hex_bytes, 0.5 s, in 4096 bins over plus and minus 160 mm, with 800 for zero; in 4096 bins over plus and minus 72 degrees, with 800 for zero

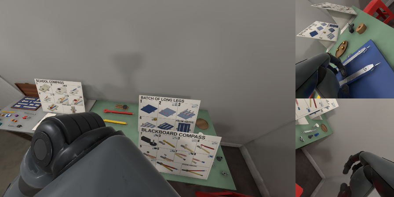R 626 416 -169, 44 90 5, 3 -7 100, 11, tips 18 27 108, 26 65 109, 6 44 74, -13 40 66. L -444 744 272, 9 96 27, -98 14 -17, 9, tips 16 -28 108, 25 -61 109, 6 -45 64, -13 -42 57. Base. Head 45 47. Camera 759, 0 73 68, 100 0 0

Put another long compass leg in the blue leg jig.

800800800800800800E1D8008008008008008008008008008008008007E57F279B800800800E158067E87FF8007EF806800808856803811851800800800800800
